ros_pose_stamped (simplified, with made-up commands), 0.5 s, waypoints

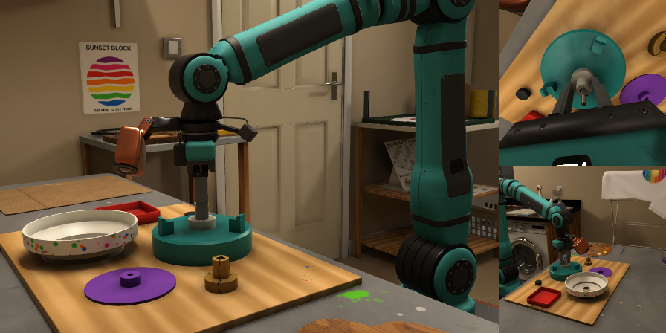R 530 -297 86, 0 0 -100, 78 63 0, 35. Camera 1222 253 316, -83 -54 -18, -54 84 -2
pose: {position: {x: 0.5299, y: -0.2967, z: 0.0864}, orientation: {x: 0.433, y: 0.901, z: 0.001, w: 0.001}}
gripper: {position: 0.0353}

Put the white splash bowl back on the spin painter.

pose: {position: {x: 0.5313, y: -0.2988, z: 0.1091}, orientation: {x: 0.431, y: 0.902, z: -0.002, w: -0.002}}
gripper: {position: 0.0417}
